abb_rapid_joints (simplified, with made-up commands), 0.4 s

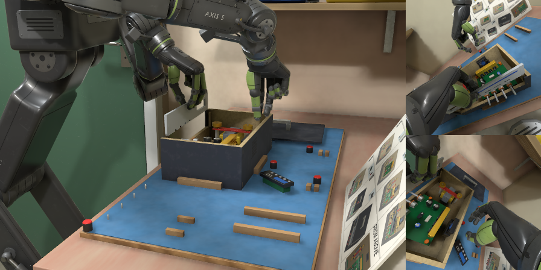R joints 83 46 -96 91 108 -47 -40, 502 -139 160, 0 0 -100, 26 96 0, 24, tips 15 28 124, 24 66 126, 7 66 125, -10 40 66, -21 39 60. L joints 21 -1 -63 126 -16 -111 49, 327 -56 153, 6 -2 -100, -99 13 -6, 1, tips 15 -38 123, 23 -53 125, 6 -54 125, -10 -43 56, -22 -41 51. Torso joints 468. Base. Camera 532 -1081 390, -16 94 -29, 99 16 -1
T_ROB_R: MoveAbsJ [83.0,46.3,-96.4,91.3,107.9,-47.4,-39.9], v10, fine, tool0;
T_ROB_R: g_MoveTo 23.6;
T_ROB_R: Set_thumb [14.7,27.6,124.4];
T_ROB_R: Set_index [24.1,66.3,125.8];
T_ROB_R: Set_middle [6.6,66.0,124.9];
T_ROB_R: Set_ring [-10.2,39.9,66.0];
T_ROB_R: Set_little [-21.5,39.3,59.5];
T_ROB_L: MoveAbsJ [20.9,-0.7,-62.5,125.8,-15.6,-111.4,48.6], v10, fine, tool0;
T_ROB_L: g_MoveTo 0.6;
T_ROB_L: Set_thumb [15.2,-37.9,123.3];
T_ROB_L: Set_index [22.9,-53.0,124.9];
T_ROB_L: Set_middle [6.3,-54.0,124.6];
T_ROB_L: Set_ring [-10.2,-43.2,55.8];
T_ROB_L: Set_little [-21.8,-41.4,51.2];
Set_torso [468.1];
Set_base [0.0,0.0,0.0];

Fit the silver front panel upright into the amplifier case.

T_ROB_R: g_MoveTo 24.0;
T_ROB_R: Set_thumb [14.9,27.9,124.4];
T_ROB_R: Set_index [24.0,66.4,125.9];
T_ROB_R: Set_middle [6.6,66.1,124.9];
T_ROB_R: Set_ring [-9.8,40.0,65.5];
T_ROB_R: Set_little [-21.2,39.3,59.5];
T_ROB_L: MoveAbsJ [20.5,-0.4,-62.8,125.5,-15.8,-110.7,48.9], v20, fine, tool0;
T_ROB_L: g_MoveTo 0.0;
T_ROB_L: Set_thumb [18.1,-51.3,118.4];
T_ROB_L: Set_index [20.9,-43.1,120.5];
T_ROB_L: Set_middle [5.9,-47.4,121.3];
T_ROB_L: Set_ring [-10.3,-43.5,55.6];
T_ROB_L: Set_little [-21.0,-40.5,52.1];
Set_base [-0.1,0.0,0.0];
